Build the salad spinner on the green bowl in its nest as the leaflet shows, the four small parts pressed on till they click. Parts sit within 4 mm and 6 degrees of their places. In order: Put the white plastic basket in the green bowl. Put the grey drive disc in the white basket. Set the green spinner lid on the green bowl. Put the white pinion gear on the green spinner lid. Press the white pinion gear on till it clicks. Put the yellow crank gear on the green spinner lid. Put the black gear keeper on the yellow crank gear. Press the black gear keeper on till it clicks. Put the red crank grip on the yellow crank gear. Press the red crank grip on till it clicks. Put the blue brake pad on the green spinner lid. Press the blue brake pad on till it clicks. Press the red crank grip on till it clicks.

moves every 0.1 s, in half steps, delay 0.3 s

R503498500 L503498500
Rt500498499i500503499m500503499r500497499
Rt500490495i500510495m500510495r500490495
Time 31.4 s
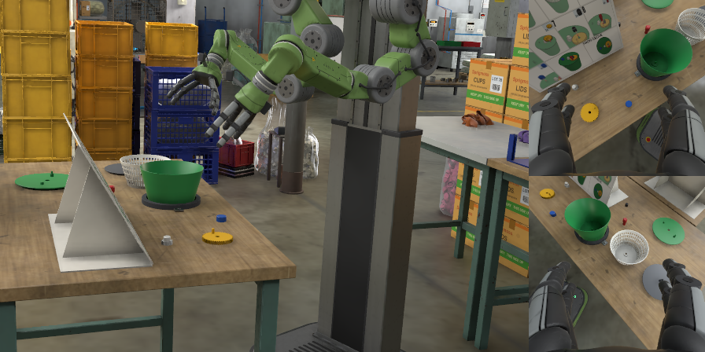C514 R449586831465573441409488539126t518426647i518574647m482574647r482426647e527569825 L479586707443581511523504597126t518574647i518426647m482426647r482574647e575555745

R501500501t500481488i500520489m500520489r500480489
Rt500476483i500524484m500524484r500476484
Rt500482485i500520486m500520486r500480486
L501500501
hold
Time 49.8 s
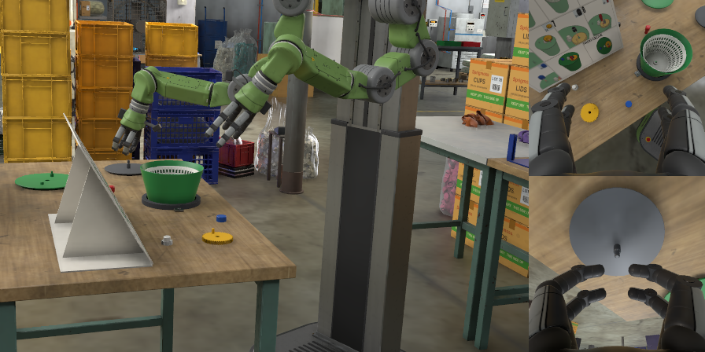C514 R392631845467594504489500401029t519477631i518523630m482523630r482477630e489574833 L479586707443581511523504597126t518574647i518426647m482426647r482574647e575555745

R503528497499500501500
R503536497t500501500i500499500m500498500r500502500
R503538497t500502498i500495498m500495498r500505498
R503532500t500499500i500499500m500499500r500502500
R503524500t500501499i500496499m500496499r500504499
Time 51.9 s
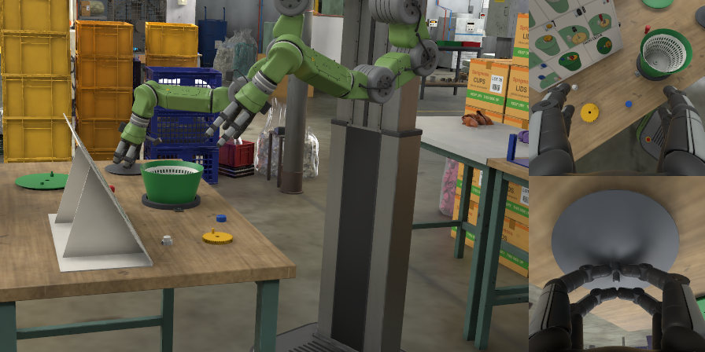C514 R392642845466594504488500401009t519487630i518512630m482507630r482494631e490576833 L479586707443581511523504597126t518574647i518426647m482426647r482574647e575555745

Rr500512492
R503494500
R503488497
R502470487
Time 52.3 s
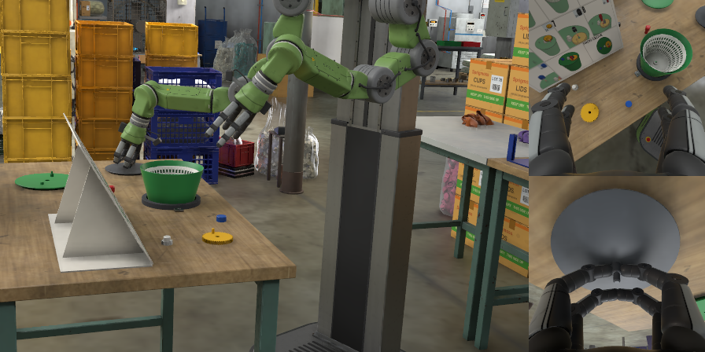C514 R392642845466594504488500401006t519489630i518511630m482506628r482495629e490576833 L479586707443581511523504597126t518574647i518426647m482426647r482574647e575555745

R503448473
R502430446
R502420422
R504418410
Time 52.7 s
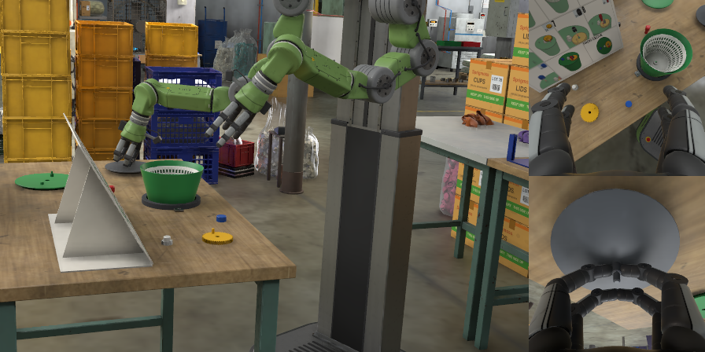C514 R392638843466594504488500401006t519489630i518511630m482506628r482495629e490575832 L479586707443581511523504597126t518574647i518426647m482426647r482574647e575555745

R506420403
R510426399
R516434396
R530452391
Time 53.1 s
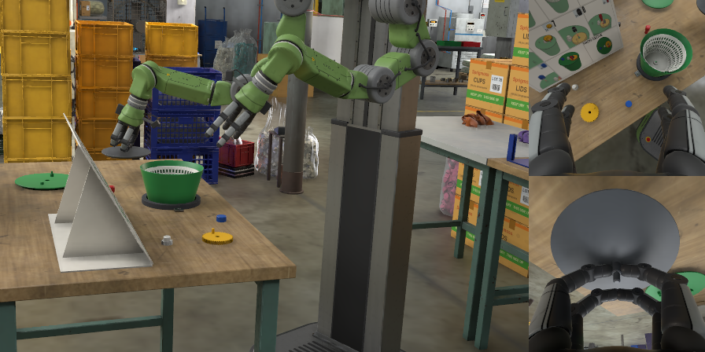C514 R392621826466594504488500401006t519489630i518511630m482506628r482495629e490573827 L479586707443581511523504597126t518574647i518426647m482426647r482574647e575555745

R546472387500502500500
R554488388
R559496389e520496468
R567500392e524498470
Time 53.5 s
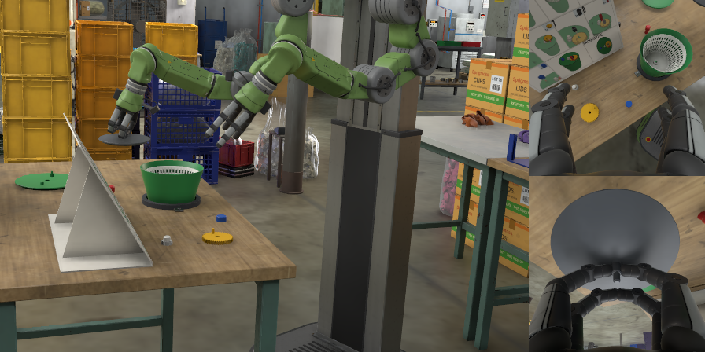C514 R397609803466594504488500401006t519489630i518511630m482505628r482495629e491571820 L479586707443581511523504597126t518574647i518426647m482426647r482574647e575555745

R575504401499500499500e529502476
R586506413e536506483
R593506420
R591508433
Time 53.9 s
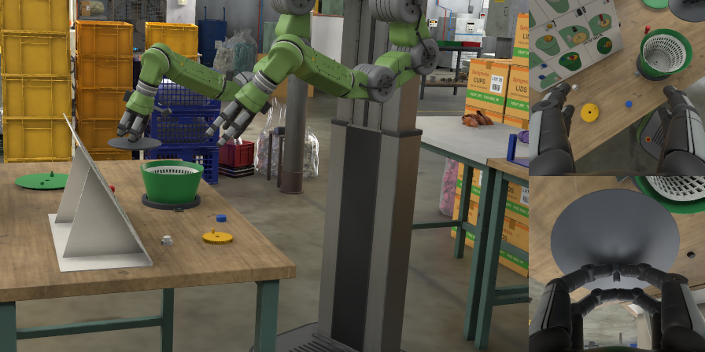C514 R410609780466594505487501401006t519489630i518511630m482505628r482495629e497571814 L479586707443581511523504597126t518574647i518426647m482426647r482574647e575555746

R580508443
R563506456
R544504471
R522502485
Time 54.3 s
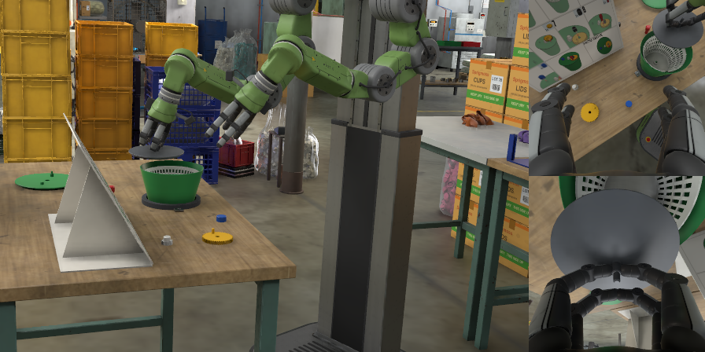C514 R429611763466594505487500401006t519489630i518511630m482505628r482495629e505573812 L479586707442581511523504597126t518574647i518426647m482426647r482574647e575554746

R507500496
hold
hold
hold
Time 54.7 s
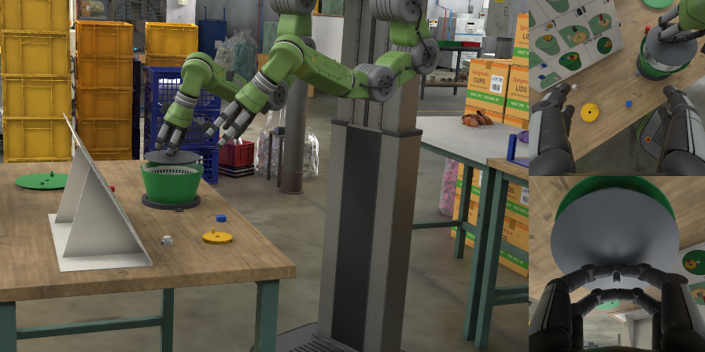C514 R437612757466594505487500401006t519489630i518511630m482505628r482495629e507573811 L479586707442581511523504597126t518574647i518426647m482426647r482574647e575554746

R503508503497500500500
R503518503
R500520503497500500500
R500516503497500500500
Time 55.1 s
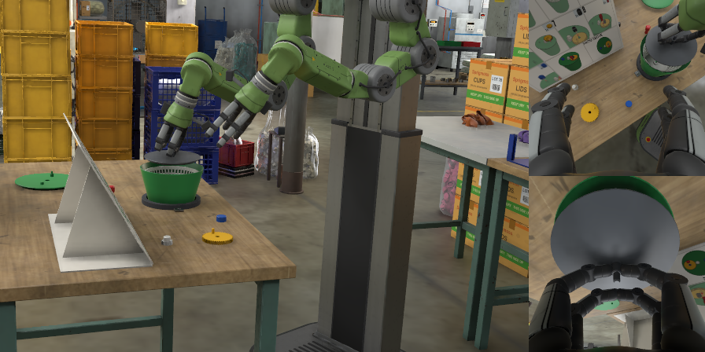C514 R437612757466594504487500401006t519489630i518511630m482505628r482495629e507573812 L479586707442581511523504597126t518574647i518426647m482426647r482574647e575554746

R500516503
R501520501
R501518501
R503514500
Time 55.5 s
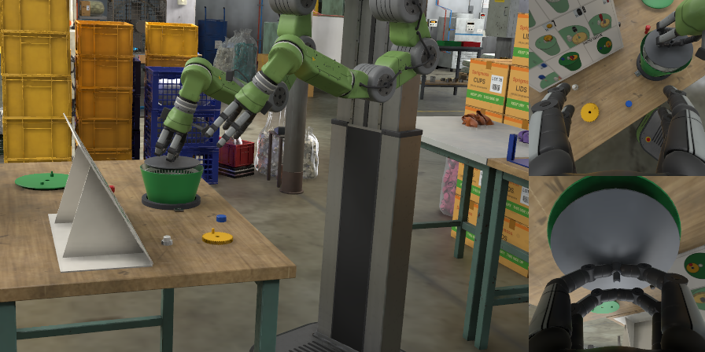C514 R437616758466594503487498401006t519489630i518511630m482505628r482495629e508575813 L479586707442581511523504597126t518574647i518426647m482426647r482574647e575554746

R503512500
R501512501
R501508501
R501504501
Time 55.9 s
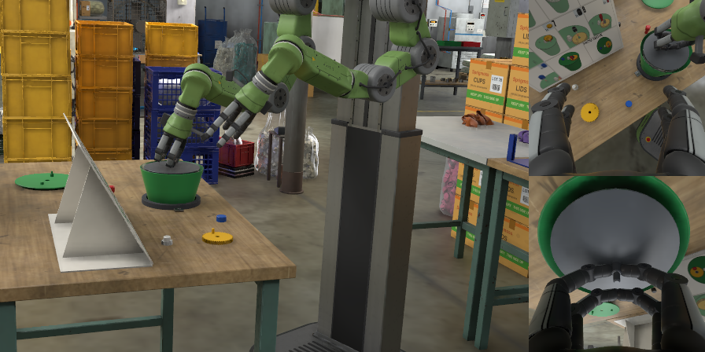C514 R437620758466594503487498401006t519489630i518511630m482505628r482495629e508576813 L479586707442581511523504597126t518574647i518426647m482426647r482574647e575554746

hold
hold
hold
Rt500505498i500491496m500494497r500507497
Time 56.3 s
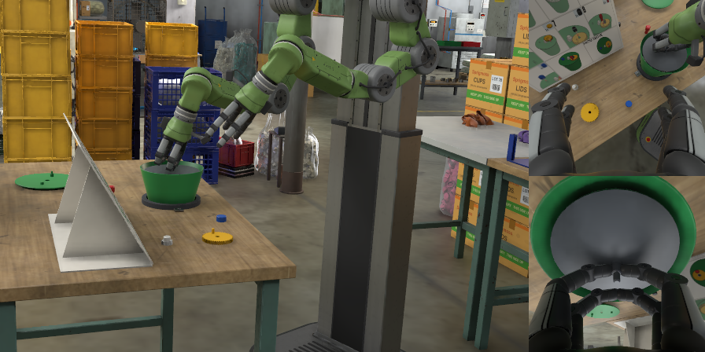C514 R437622758466594503487498401006t519489630i518511630m482505628r482495629e508576813 L479586707442581511523504597126t518574647i518426647m482426647r482574647e575554746

Rt500501500i500499500m500499500r500501500
Rt500499500i500501500m500501500r500499500
Rt500498499i500502499m500501499r500498499
Rt500498499i500502499m500502499r500498499
Rt500497499i500502499m500502499r500498499
Rt500492500i500508500m500511501r500489501
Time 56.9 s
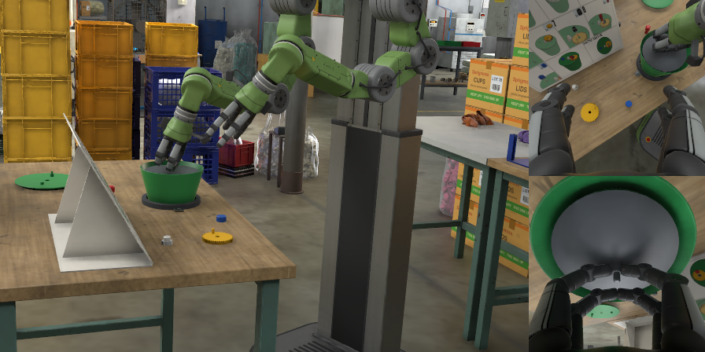C514 R437622758466594503487498401010t519487631i518513631m482507629r482493629e508576813 L479586707442581511523504597126t518574647i518426647m482426647r482574647e575554746

Rt500490501i500509500m500514501r500486501
Rt499493501m500513502
Rr500492501
hold
hold
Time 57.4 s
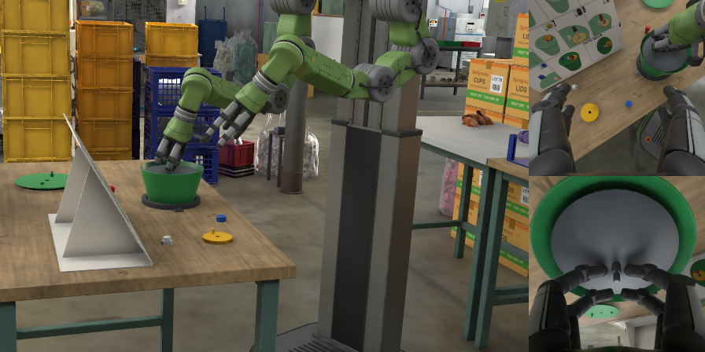C514 R437622758466594503487498401026t519478631i518520630m482517629r482483630e508576813 L479586707442581511523504597126t518574647i518426647m482426647r482574647e575554746

hold
hold
R501484501
R500460503
R478448517496508498500
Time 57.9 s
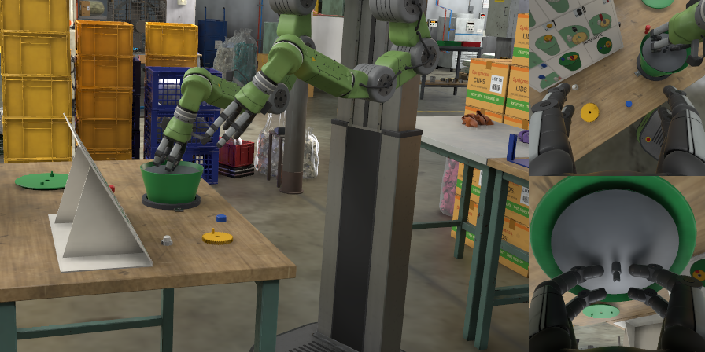C514 R437622758466594503487498401030t518477631i518523630m482523630r482477630e508576813 L479586707442581511523504597126t518574647i518426647m482426647r482574647e575554746

R443456539492522494500
R418472553489534491500
R411488560488540490500
R415496564486544491500
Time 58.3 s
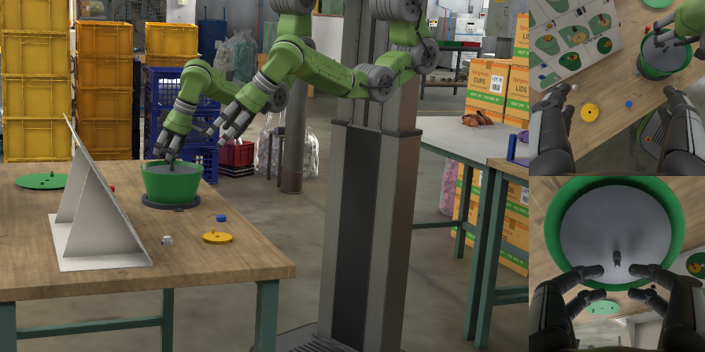C514 R433614760467594502482496402030t518477631i518523630m482523630r482477630e504574812 L479586707442581511523504597126t518574647i518426647m482426647r482574647e575554746

R423498570486548491500
R436498578489548491500
R447498584489550491500
R455498587489550488500
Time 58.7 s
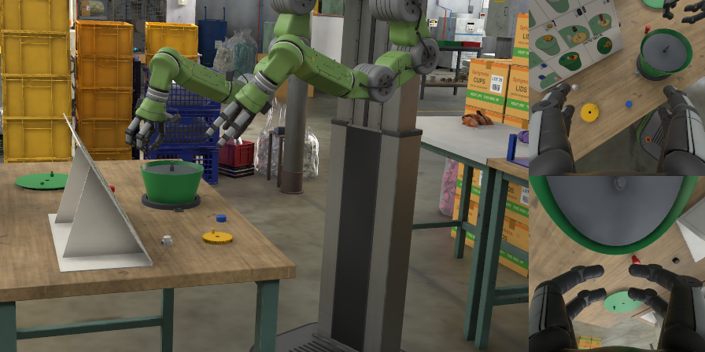C514 R414612773476597501452489413030t518477631i518523630m482523630r482477630e492571812 L479586707443581511523504597126t518574647i518426647m482426647r482574647e575554746

R457498589492552488500
R464506590493552490500
R475516594493550490500
R487526596495548488500
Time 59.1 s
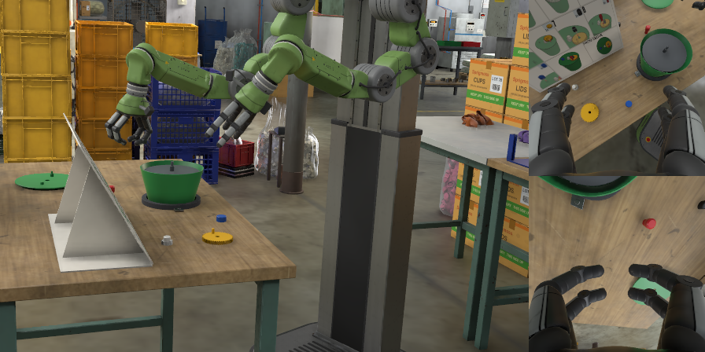C514 R403612792485599501423488438030t518477631i518523630m482523630r482477630e482567817 L479586707442581511523504597126t518574647i518426647m482426647r482574647e575554746

R499534596496548490500
R503536592498544491500
R506536584499536493500
R507530570500528494500
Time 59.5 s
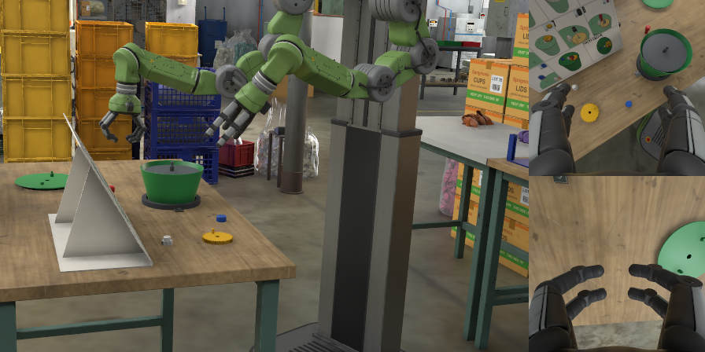C514 R398617812494600500404494472030t518477631i518523630m482523630r482477630e477567824 L479586707443581511523504597126t518574647i518426647m482426647r482574647e575554746

R508524553500520494500
R506514533500510497500
hold
hold
